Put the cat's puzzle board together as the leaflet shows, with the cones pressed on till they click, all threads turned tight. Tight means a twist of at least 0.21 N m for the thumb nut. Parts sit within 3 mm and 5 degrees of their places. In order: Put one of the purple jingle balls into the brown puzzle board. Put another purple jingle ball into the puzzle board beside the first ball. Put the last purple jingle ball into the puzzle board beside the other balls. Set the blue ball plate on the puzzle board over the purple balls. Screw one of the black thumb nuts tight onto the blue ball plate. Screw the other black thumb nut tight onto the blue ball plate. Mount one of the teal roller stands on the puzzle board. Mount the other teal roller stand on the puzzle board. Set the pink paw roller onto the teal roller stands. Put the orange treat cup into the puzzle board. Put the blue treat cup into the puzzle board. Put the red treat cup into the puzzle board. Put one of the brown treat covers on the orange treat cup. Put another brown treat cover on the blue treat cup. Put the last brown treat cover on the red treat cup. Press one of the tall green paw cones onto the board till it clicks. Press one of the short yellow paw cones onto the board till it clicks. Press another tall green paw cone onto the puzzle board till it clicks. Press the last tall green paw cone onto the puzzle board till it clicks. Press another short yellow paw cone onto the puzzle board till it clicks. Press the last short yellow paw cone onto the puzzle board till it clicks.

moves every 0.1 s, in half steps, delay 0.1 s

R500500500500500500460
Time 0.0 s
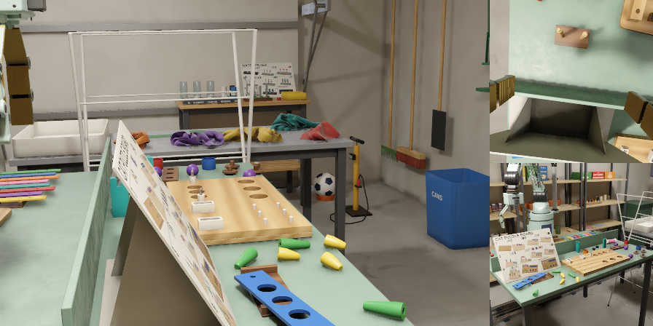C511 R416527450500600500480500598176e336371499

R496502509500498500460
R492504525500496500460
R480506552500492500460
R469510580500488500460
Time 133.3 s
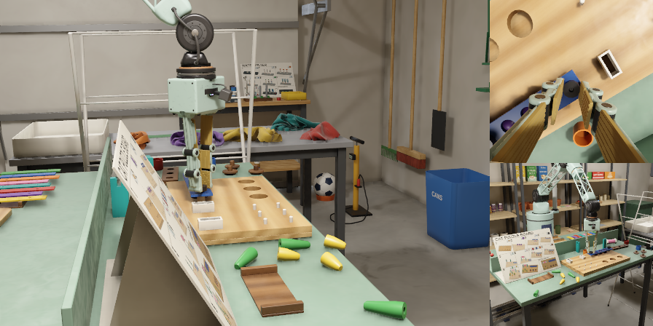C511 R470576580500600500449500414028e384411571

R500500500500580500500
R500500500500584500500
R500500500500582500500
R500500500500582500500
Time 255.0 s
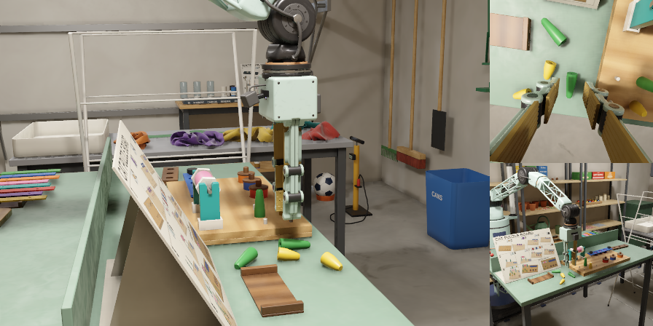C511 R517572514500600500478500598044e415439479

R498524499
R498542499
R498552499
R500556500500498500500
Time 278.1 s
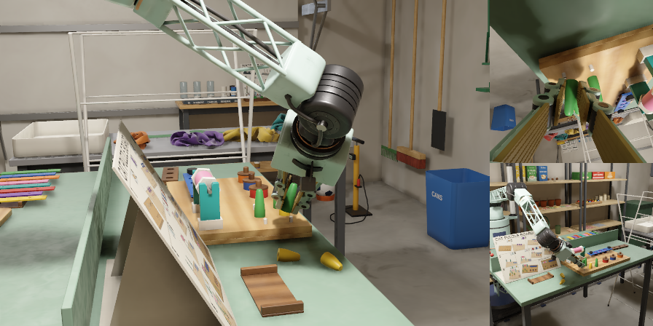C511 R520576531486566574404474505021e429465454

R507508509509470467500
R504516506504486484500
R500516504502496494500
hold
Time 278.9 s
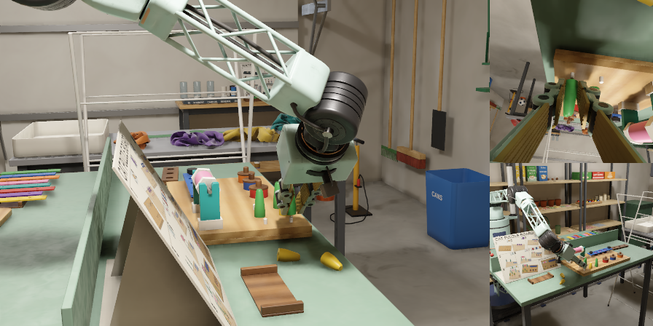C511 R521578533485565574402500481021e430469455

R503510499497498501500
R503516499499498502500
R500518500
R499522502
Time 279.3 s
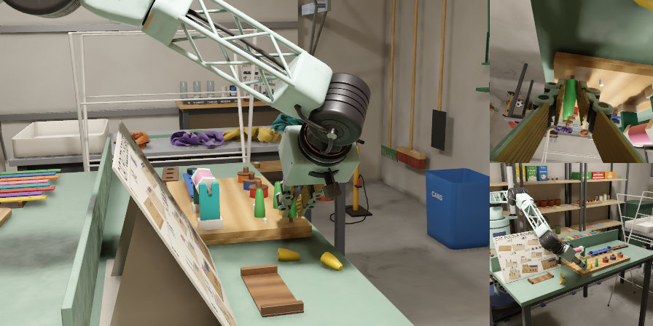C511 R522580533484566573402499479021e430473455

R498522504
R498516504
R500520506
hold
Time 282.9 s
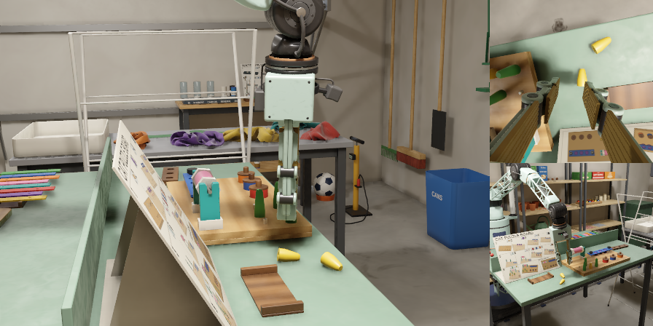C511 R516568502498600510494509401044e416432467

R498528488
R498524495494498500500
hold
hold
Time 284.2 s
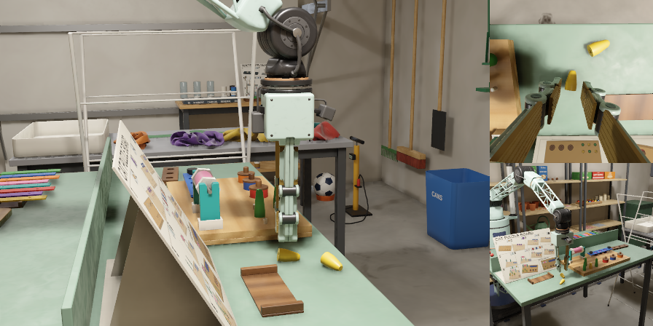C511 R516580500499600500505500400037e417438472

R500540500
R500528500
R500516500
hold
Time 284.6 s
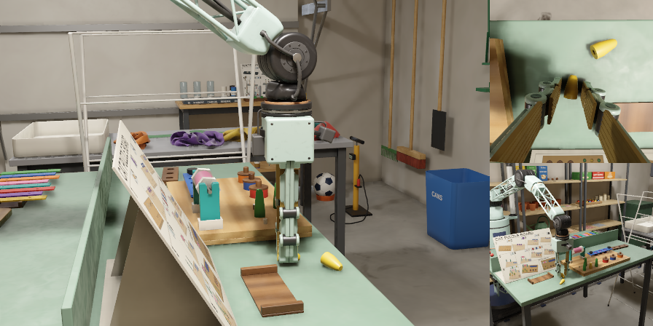C511 R516589500500600500505500400037e419443472

hold
R500498500500500500463
R500500500
hold
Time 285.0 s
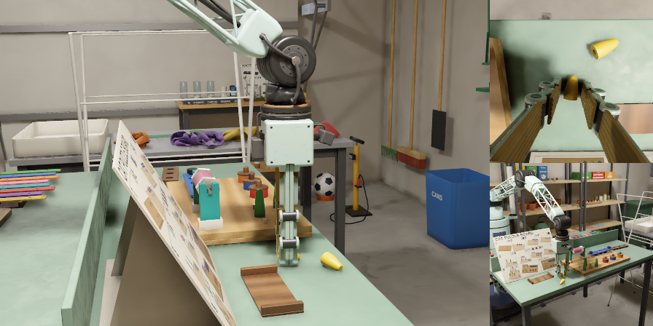C511 R516590500500600500505500400037e419443472

hold
hold
hold
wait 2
R497490501500504500500
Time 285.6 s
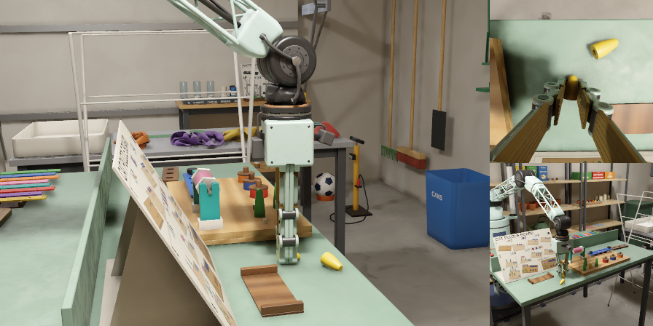C511 R516590500500600500505500400022e419443472

R491482505500514500500
R478484517500538500500
R465496527500562500500
R456500532498572499500
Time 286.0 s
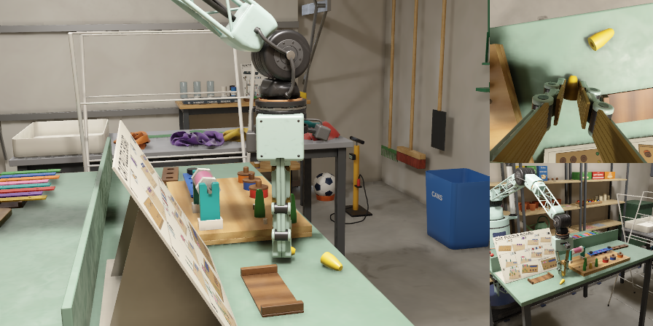C511 R513587502500600500486500401022e418440473

R453498530500576500500
R453498530499578502500
R457500530501576503500
R465502527501562503500
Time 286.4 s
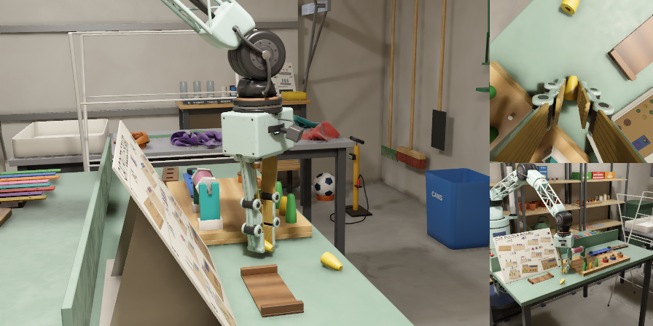C511 R503587509501600500435501424022e413433478

R473504517501546503500
R485508509501526503500
R493514506499510502500
R499512502
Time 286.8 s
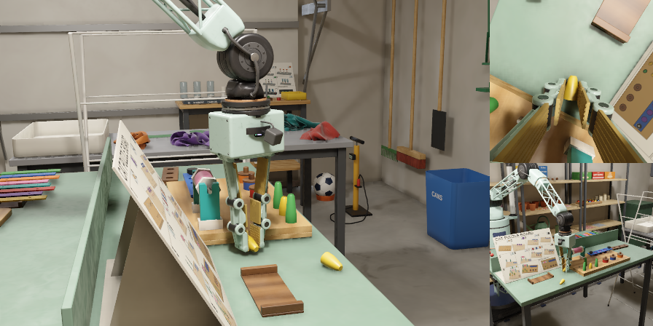C511 R499589512500600500416500446022e411430481

hold
hold
R498500499501500498514
hold
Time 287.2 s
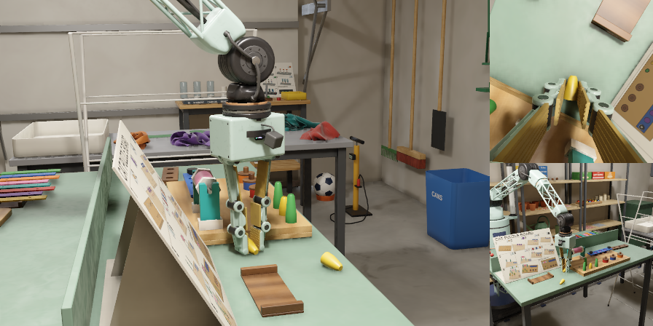C511 R499590512500600499416500446022e412432481

R500498500500500500500
hold
hold
hold
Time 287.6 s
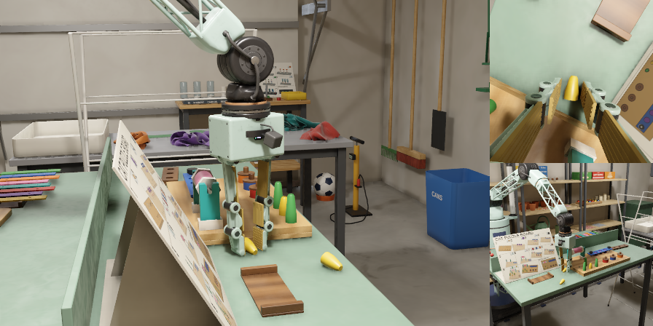C511 R499590512500600500416500446036e412431481

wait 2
R501498498510500506500
R502494496519500512500
R504492491527500518500
R505492493532500522500
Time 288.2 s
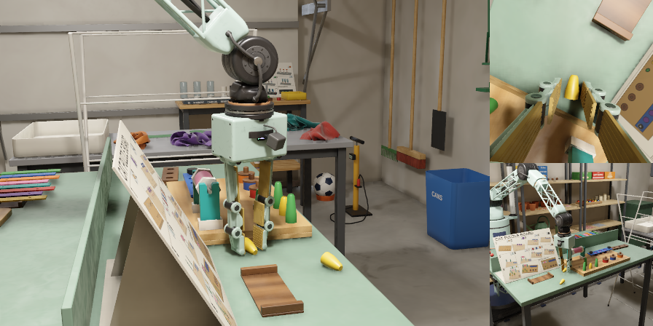C511 R499589512497600505416500446036e413432478

R506494492536500524500
R506496492539502525500
R506498492541502526500
R506504492542500529500
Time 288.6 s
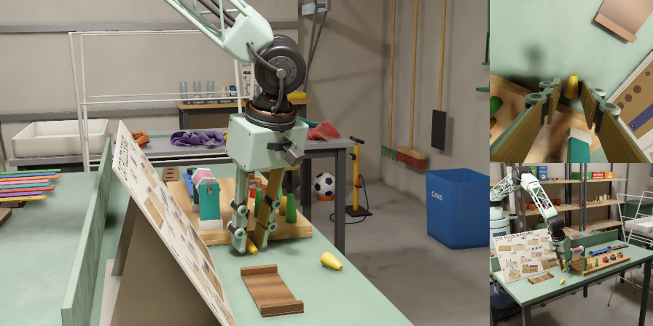C511 R500587511482595527416500446036e420440466

R503506493541500526500
R503506493539502525500
R503506493535502521500
R502510494529502519500
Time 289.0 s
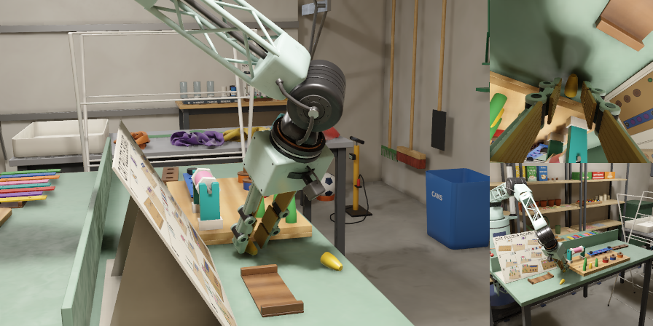C511 R500587509468581550416499446036e428458453

R501506498520502510500
R501504498511500505464
R498500499504500502500
hold
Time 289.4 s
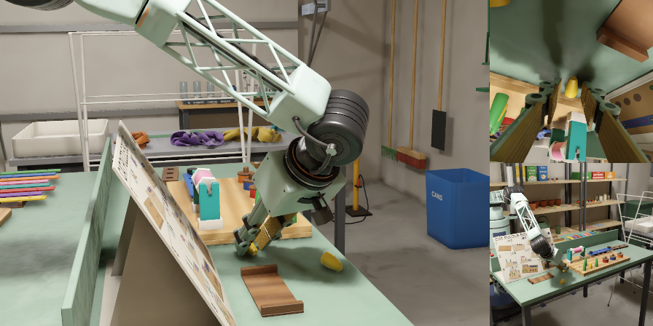C511 R501589508462571560416500446036e431470447

hold
hold
hold
hold
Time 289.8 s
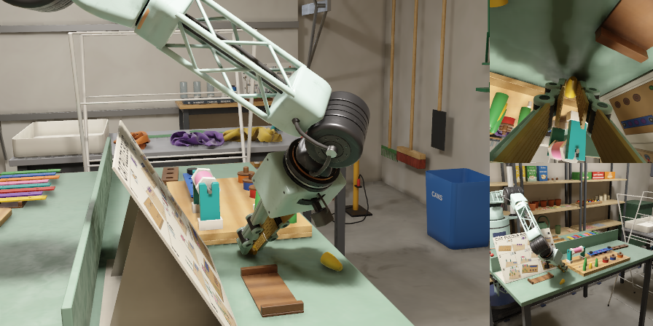C511 R501589508462570560415500447019e431470447

hold
R502484501
R500466500
R493448501492500492500
R487440505486500488500
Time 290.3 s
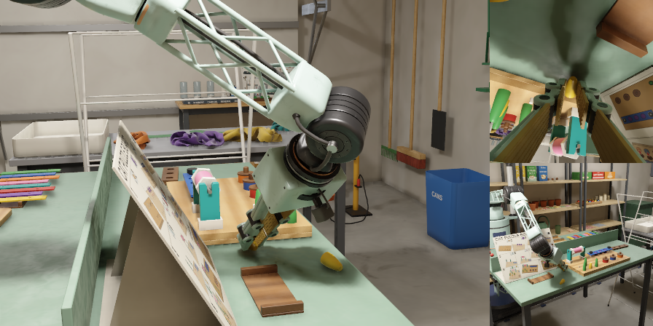C511 R501585508462570560415500447019e430468447

R482434508479498483500
R482434508474498478500
R477434508472496478500
R476434511471496477500
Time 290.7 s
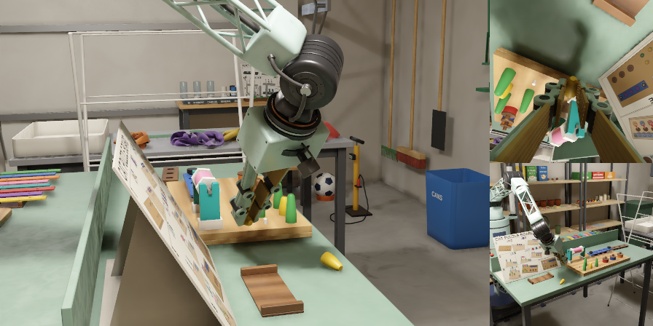C511 R498573510471580553415504447019e423442452

R475434518468496473500
R473432528462498471500
R472434540457498467500
R475444559454496465500
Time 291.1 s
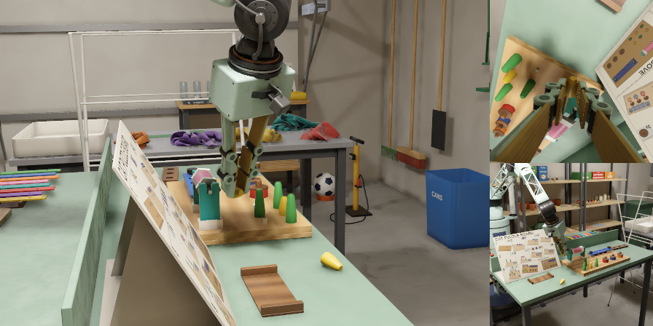C511 R492559513487593535417509445019e409414462

R481460577452496465500
R485476587454498465500
R489490593456498466500
R496502594456498466500
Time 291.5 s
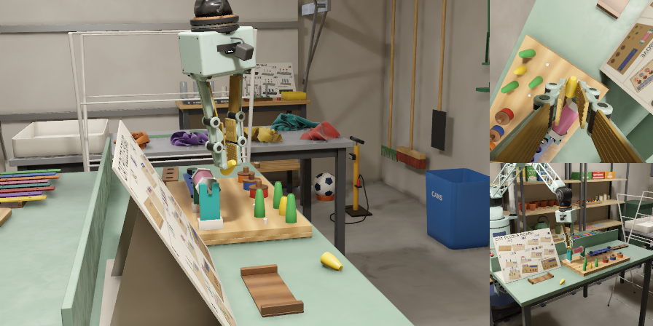C511 R488550527508599505420510441019e392400484

R500512593456498466500
R508528590455498464500
R514542586453496463500
R520554576456498464500
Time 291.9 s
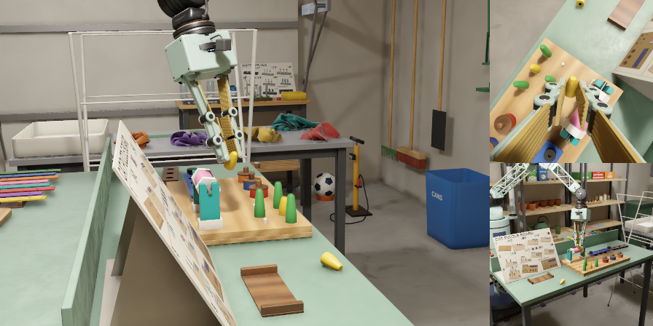C511 R489552546528593477423507437019e384409509

R525558560462498467500
R524558547465498470500
R522558540468496473500
R524558536470498474500
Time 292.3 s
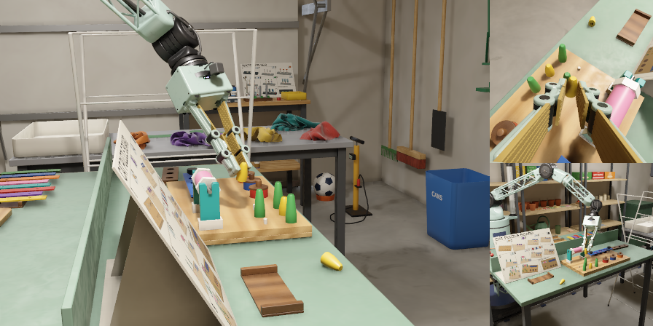C511 R493563559544577453424503435019e383434532

R523556533471498475500
R517552527476498479500
R509546515485496485500
R504530506
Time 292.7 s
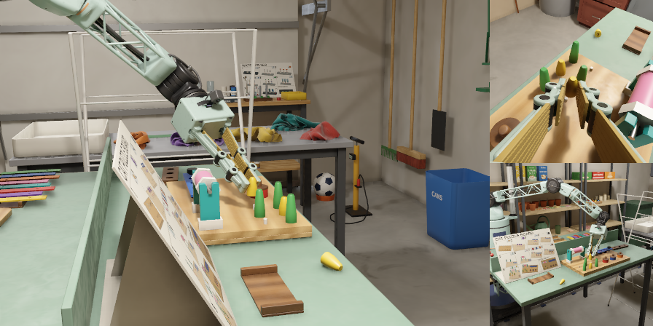C511 R498574565552561440424500435019e383462544

R501514503497498497500
R500506500
hold
hold
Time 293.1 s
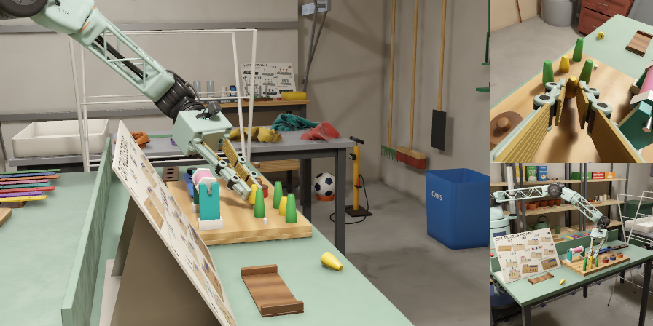C511 R498578566555556438425500433019e382468546

hold
R500504500
R500510500
R500516500
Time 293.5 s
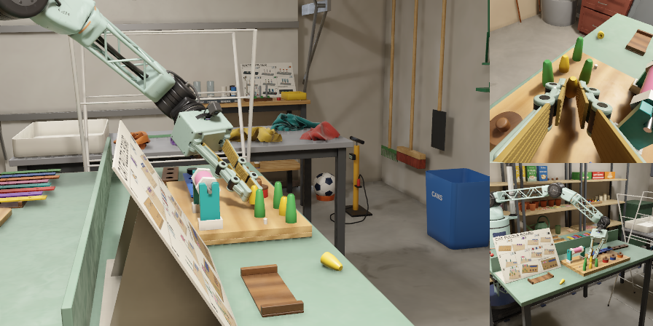C511 R498579566555556438425500434019e382468546

R502518501499500497500
R500522500
R503518499
hold
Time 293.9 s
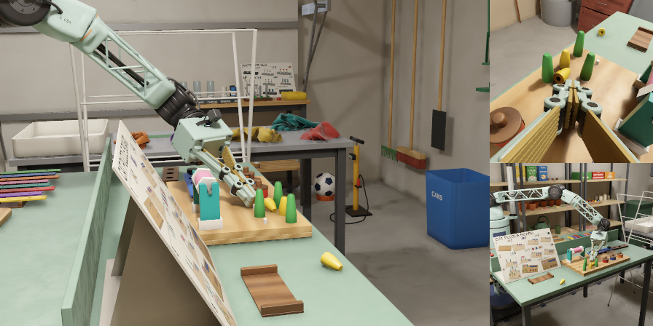C511 R498583566555556438425500434000e382472547

hold
hold
hold
hold
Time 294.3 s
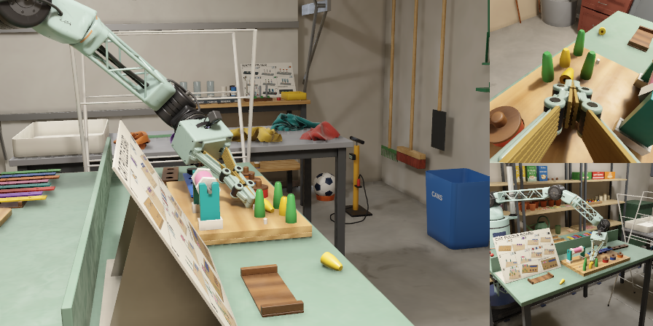C511 R498583566555555438425500434000e382473547

hold
hold
hold
hold
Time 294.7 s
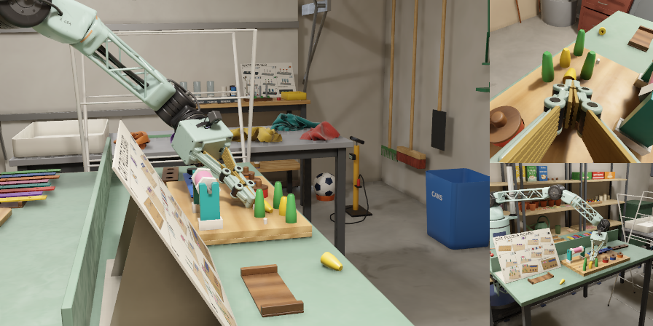C511 R498583566555556438425500434000e382473547

R501486498500500500540
R501466498500500500540
R503436493500500500540
R508416486502500501535
R520418463505502504500
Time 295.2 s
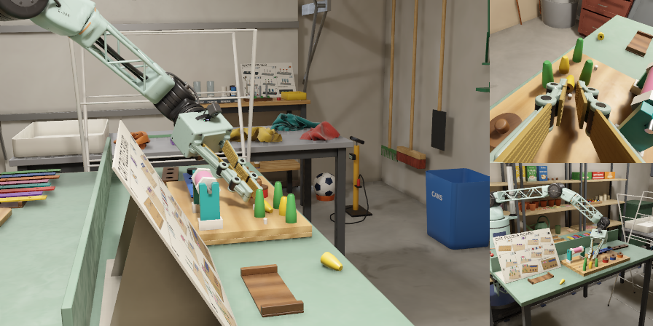C511 R499576565556555438426500433024e382467546

R532436440511504511500
R543462418522504520500
R547476409534504527500
R550488406537504531500
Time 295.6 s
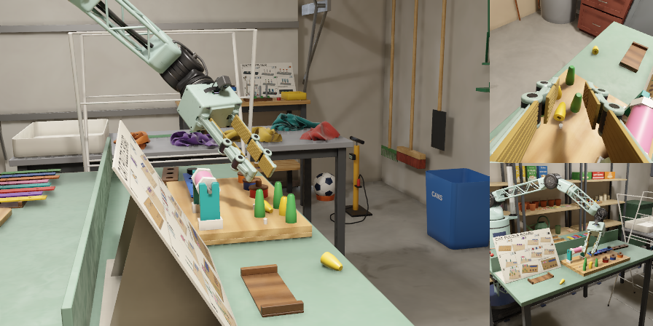C511 R504563554552563442425501434044e386448535

R550498406535504530500
R551500404533504529500
R551498404534504527500
R551500404534504527500
